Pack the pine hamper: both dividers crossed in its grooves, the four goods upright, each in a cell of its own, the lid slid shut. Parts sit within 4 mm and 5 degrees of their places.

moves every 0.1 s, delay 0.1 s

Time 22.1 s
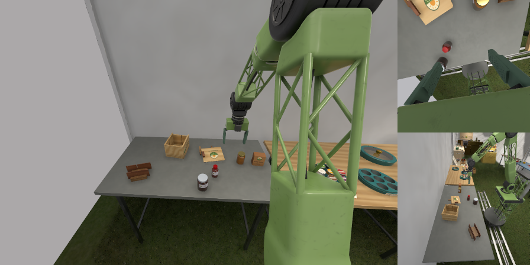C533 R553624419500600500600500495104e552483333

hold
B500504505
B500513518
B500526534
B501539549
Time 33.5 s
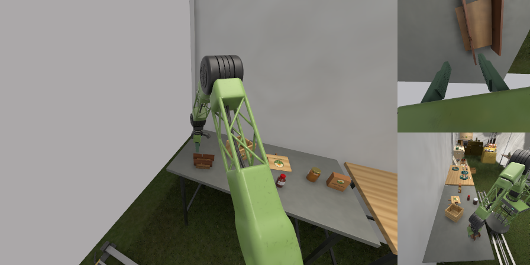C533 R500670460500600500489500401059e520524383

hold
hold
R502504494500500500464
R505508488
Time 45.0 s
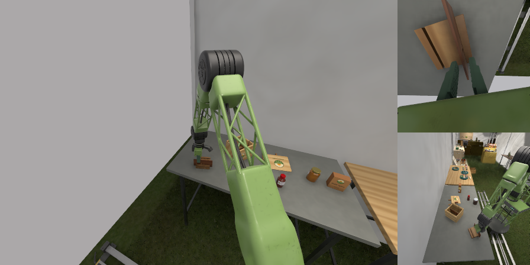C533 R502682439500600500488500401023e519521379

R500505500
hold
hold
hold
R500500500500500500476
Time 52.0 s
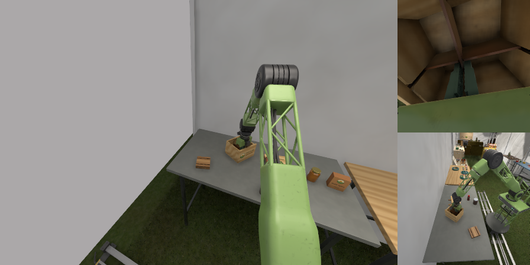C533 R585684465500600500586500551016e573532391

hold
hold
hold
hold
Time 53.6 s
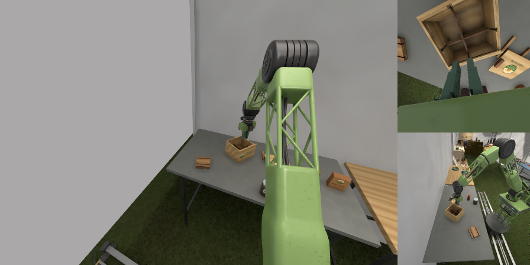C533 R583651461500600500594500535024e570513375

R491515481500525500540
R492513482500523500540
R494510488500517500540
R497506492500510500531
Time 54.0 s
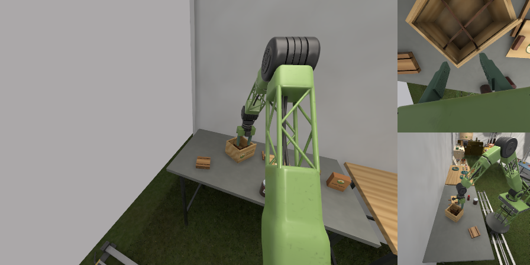C533 R579657453500600500600500503080e568511373

hold
R500501499500501500500
hold
hold
B500499499
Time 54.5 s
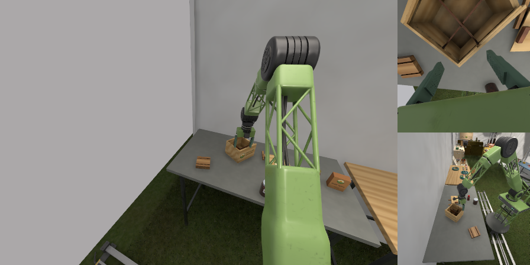C533 R579658453500600500600500499097e568511373

B499496492
B496490480
B494483465
B492476451
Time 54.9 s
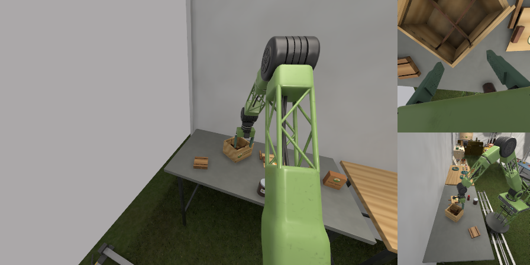C533 R579657453500600500600500499097e572511372

B491471441
B491467434
B492464430
B494463428
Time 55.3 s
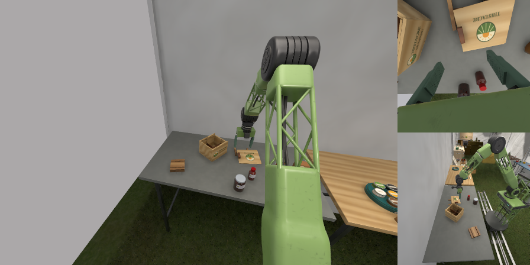C533 R579658453500600500600500499097e574511372

B496464430
B499467435
B500472444
B501478455
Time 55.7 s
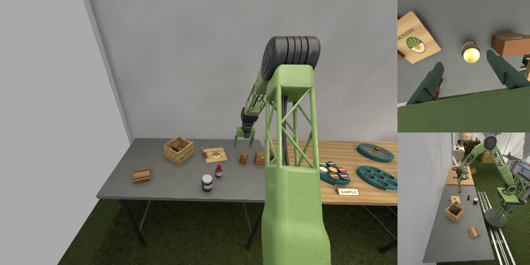C533 R579658453500600500600500499097e572511372

B502484468
B501491482
hold
hold
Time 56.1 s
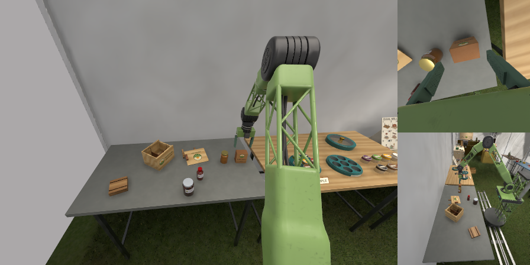C533 R579658453500600500600500499097e568511373

hold
hold
hold
hold
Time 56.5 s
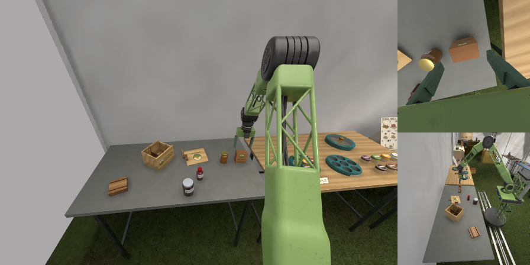C533 R579658453500600500600500499097e568511373

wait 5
R499500500
hold
R499500500
hold
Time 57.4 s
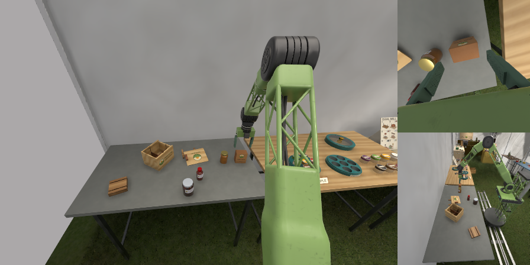C533 R579658453500600500600500499097e568511373

hold
R500509499
R500518499
R501524499
R501523499
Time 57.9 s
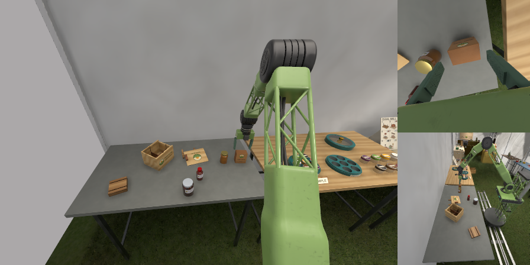C533 R579664452500600500600500499097e569514376

R500520499
R500514500
R500506500
R500502500500501500500
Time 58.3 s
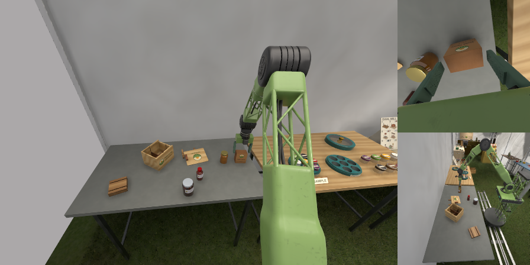C533 R579670452500600500600500499097e569517380

hold
hold
R500499500500500500479
hold
R500500500
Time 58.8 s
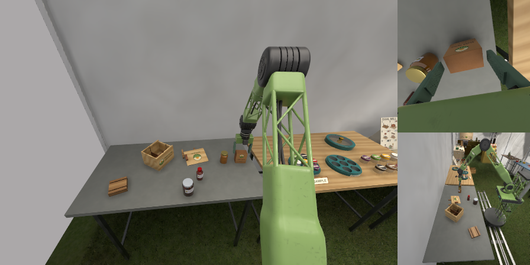C533 R579670452500600500600500498093e569517379

hold
hold
hold
R500493500
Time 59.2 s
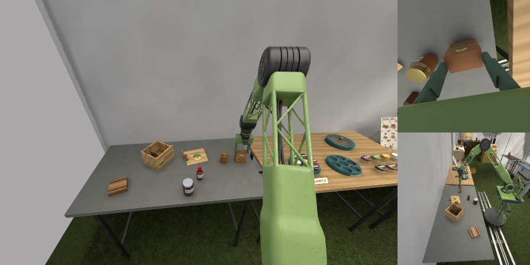C533 R579670452500600500600500498077e569517380

R499484500
R497468501500498500500
R493456503500497500500
R484451505500494500500
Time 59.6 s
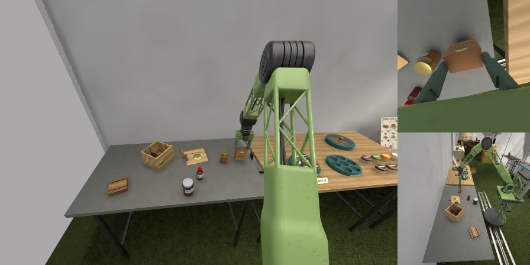C533 R578661452500600500600500500077e568514376

R473452509500490499500
R462460513501485499500
R455469515501482499500
R451480517500481499500
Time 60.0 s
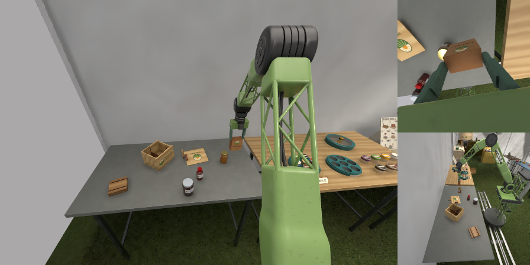C533 R562640458501600501598499521077e557505367

R447488518500480499500
R446494518501479499500
R446497518501479499500
R448499518501480499500
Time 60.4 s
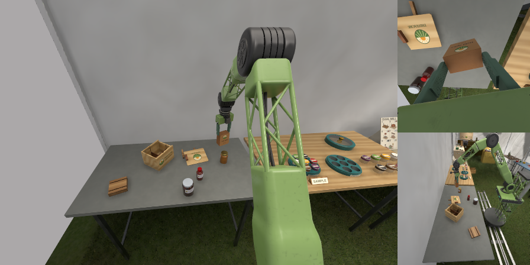C533 R539637466503600502586497550077e544507370

R452500517500481499500
R460499513500484499500
R469500510501488499500
R480500507501492500500
